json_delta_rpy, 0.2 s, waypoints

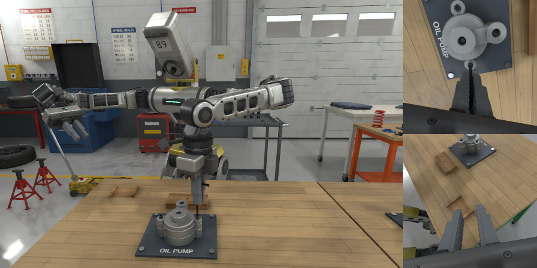R 470 -131 212, 0 77 -64, 100 0 0, 21. L 493 330 116, 0 0 -100, -100 1 0, 5. Base. Camera 911 562 404, -85 -45 -26, -47 88 -1

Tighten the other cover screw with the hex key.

{"right": {"position": {"x": -0.7, "y": 0.2, "z": 0.1}, "rotation": {"roll": -0.5, "pitch": -0.2, "yaw": -0.2}}, "left": {"position": {"x": 3.6, "y": -2.6, "z": -2.0}, "rotation": {"roll": 0.0, "pitch": 0.3, "yaw": -50.9}, "grip": 0.00}}
